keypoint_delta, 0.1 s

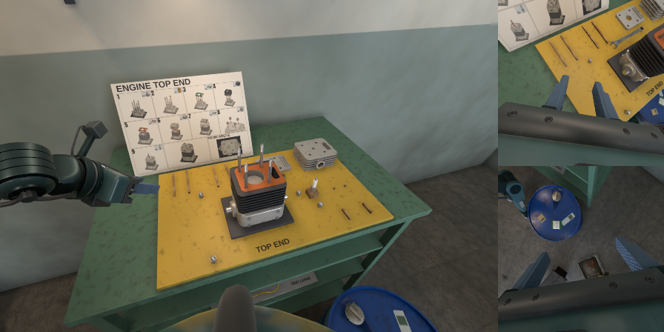R 693 327 220, -24 96 13, 46 0 89, 110. L -231 344 328, 31 74 59, 89 0 -46, 40. Base. Head -3 41. Camera 510, 0 66 75, 100 0 0

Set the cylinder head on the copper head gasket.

R500500500 L500500500500500500500499500 B500500501 E499500
